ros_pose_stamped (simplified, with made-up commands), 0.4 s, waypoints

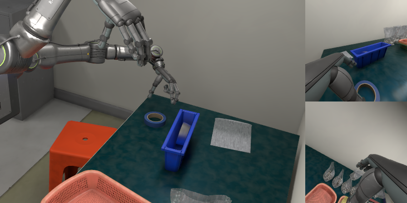R 706 21 735, 0 0 -100, 100 0 0, 114, tips 18 -13 147, 25 124 148, 5 125 149, -15 125 145, -33 123 122. L 459 813 125, 9 -53 -84, -99 2 -11, 114, tips 18 13 146, 28 -124 148, 7 -124 149, -12 -48 78, -25 -47 71. Camera 1217 -812 1170, -38 77 -51, 87 49 8
right_pose: {position: {x: 0.7060, y: 0.0213, z: 0.7354}, orientation: {x: -0.707, y: -0.707, z: 0.002, w: 0.000}}
right_gripper: {position: 0.1142}
right_thumb: {thumb_x: 0.0177, thumb_y: -0.0126, thumb_z: 0.1470}
right_index: {index_x: 0.0251, index_y: 0.1241, index_z: 0.1484}
right_middle: {middle_x: 0.0047, middle_y: 0.1246, middle_z: 0.1491}
right_ring: {ring_x: -0.0149, ring_y: 0.1251, ring_z: 0.1447}
right_little: {little_x: -0.0334, little_y: 0.1229, little_z: 0.1224}
left_pose: {position: {x: 0.4590, y: 0.8129, z: 0.1251}, orientation: {x: 0.663, y: -0.695, z: 0.230, w: 0.157}}
left_gripper: {position: 0.1142}
left_thumb: {thumb_x: 0.0179, thumb_y: 0.0133, thumb_z: 0.1465}
left_index: {index_x: 0.0279, index_y: -0.1244, index_z: 0.1484}
left_middle: {middle_x: 0.0073, middle_y: -0.1245, middle_z: 0.1491}
left_ring: {ring_x: -0.0118, ring_y: -0.0478, ring_z: 0.0783}
left_little: {little_x: -0.0253, little_y: -0.0466, little_z: 0.0708}

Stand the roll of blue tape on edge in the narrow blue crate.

right_pose: {position: {x: 0.7061, y: 0.0211, z: 0.7354}, orientation: {x: -0.707, y: -0.707, z: 0.001, w: 0.000}}
left_pose: {position: {x: 0.4313, y: 0.8301, z: 0.0661}, orientation: {x: 0.750, y: -0.566, z: 0.272, w: 0.208}}
left_gripper: {position: 0.1140}
left_index: {index_x: 0.0279, index_y: -0.1245, index_z: 0.1483}
left_middle: {middle_x: 0.0072, middle_y: -0.1247, middle_z: 0.1490}
left_ring: {ring_x: -0.0118, ring_y: -0.0476, ring_z: 0.0782}
left_little: {little_x: -0.0250, little_y: -0.0466, little_z: 0.0707}
